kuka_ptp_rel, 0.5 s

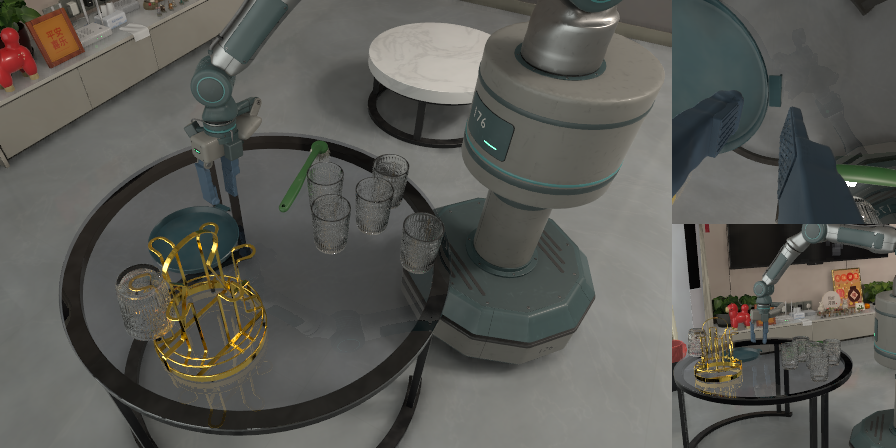R joints 12 73 67 7 39 -136, 701 -118 66, 4 8 -100, -88 -48 -7, 36. Torso joints 27. Camera 770 726 789, -25 -66 -71, -94 34 1

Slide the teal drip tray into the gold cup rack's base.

PTP_REL {A1 1.67, A2 2.49, A3 -4.84, A4 3.55, A5 5.87, A6 -9.19}
